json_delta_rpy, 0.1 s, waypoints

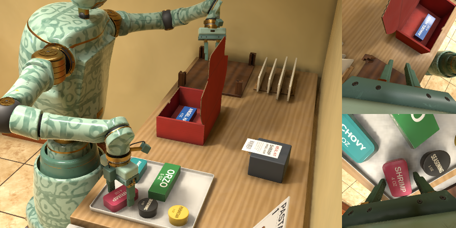R 444 -483 28, 1 0 -100, 88 -47 1, 74. L 552 270 178, 13 -41 -90, -96 -29 0, 32. Base. Camera 830 -1368 832, -23 84 -49, 96 27 2

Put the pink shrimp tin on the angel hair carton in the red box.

{"right": {"position": {"x": -1.0, "y": 0.0, "z": -4.1}, "rotation": {"roll": 0.0, "pitch": -0.1, "yaw": -0.5}, "grip": 0.31}, "left": {"position": {"x": 0.3, "y": 0.3, "z": -0.3}, "rotation": {"roll": 0.3, "pitch": 0.1, "yaw": 0.1}}, "base": {"forward": -0.1, "left": 0.7, "turn_left": 0.0}}
